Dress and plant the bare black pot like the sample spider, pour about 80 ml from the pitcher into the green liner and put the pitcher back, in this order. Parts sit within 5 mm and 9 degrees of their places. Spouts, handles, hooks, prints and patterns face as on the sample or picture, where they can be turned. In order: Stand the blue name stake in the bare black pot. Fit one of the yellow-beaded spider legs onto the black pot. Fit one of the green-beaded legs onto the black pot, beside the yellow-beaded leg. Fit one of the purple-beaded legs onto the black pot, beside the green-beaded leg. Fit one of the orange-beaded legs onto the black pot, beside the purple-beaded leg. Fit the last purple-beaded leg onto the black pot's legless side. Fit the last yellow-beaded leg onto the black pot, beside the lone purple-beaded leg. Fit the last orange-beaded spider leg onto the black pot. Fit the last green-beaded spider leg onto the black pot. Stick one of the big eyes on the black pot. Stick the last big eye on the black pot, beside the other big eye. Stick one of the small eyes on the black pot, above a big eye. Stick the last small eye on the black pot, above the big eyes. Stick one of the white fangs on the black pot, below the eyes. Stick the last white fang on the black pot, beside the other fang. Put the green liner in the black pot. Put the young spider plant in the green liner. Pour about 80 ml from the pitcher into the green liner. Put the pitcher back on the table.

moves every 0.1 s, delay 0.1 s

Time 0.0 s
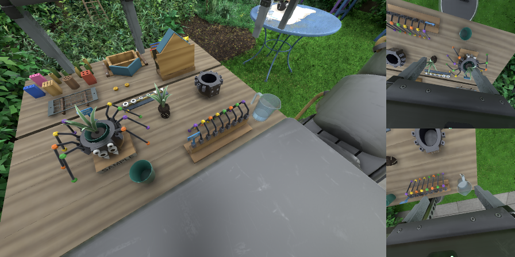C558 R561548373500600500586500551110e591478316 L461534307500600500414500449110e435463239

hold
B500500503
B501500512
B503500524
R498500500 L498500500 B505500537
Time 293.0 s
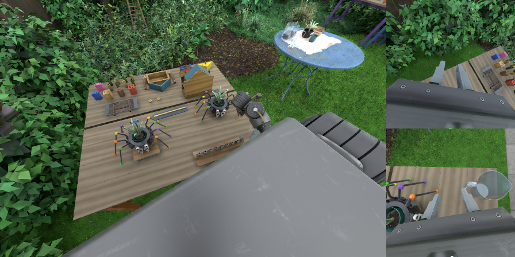C558 R585658377552580530556495417050e593632296 L342590305431569521528500596028e373502249

hold
hold
hold
hold
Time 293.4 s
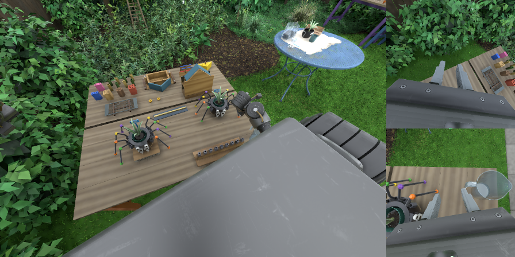C558 R585658377552580530556495417050e593632296 L342590305431569521528500596028e373502249

hold
hold
hold
hold
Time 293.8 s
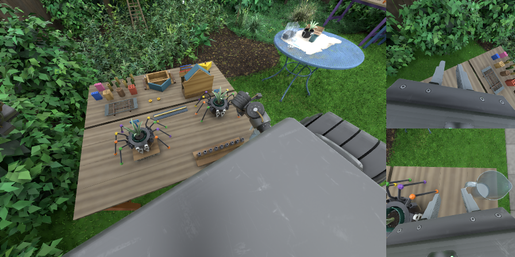C558 R585658377552580530556495417050e593632296 L342590305431569521528500596028e373502249

done
